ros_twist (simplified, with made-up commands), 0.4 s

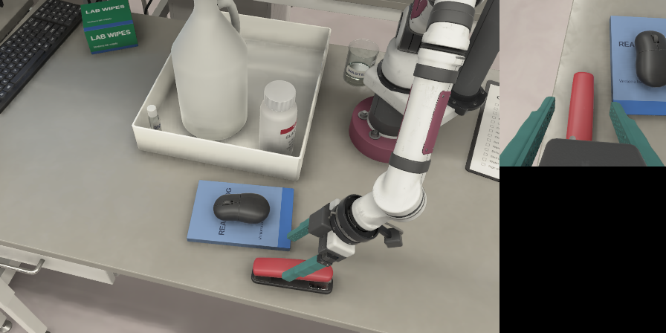R 405 146 99, 37 -37 -86, -71 -70 0, 64. Camera 682 401 826, -36 -49 -79, -81 59 0

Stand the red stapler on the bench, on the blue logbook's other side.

twist: {linear: {x: 0.003, y: -0.002, z: -0.051}, angular: {x: 0.00, y: 0.00, z: 0.00}}
gripper: {position: 0.064}
